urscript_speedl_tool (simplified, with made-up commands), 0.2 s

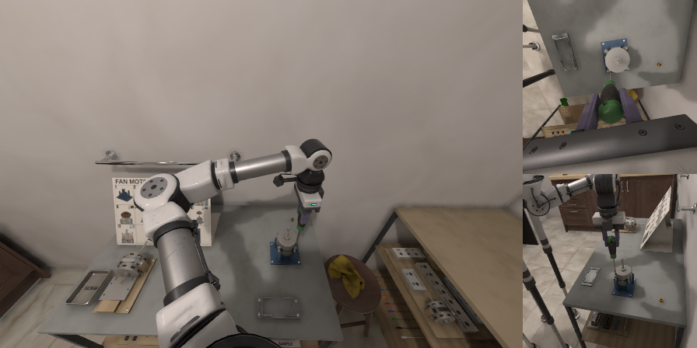R 132 438 379, 0 100 0, -7 0 100, 33. Base. Camera 714, 0 58 81, 100 0 0

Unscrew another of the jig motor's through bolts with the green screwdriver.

speedl(in_tool([0.000, -0.004, -0.002, 0.04, -0.01, 2.25]), a=5)
rq_move(200)
set_base([0.000, 0.000, 0.00])
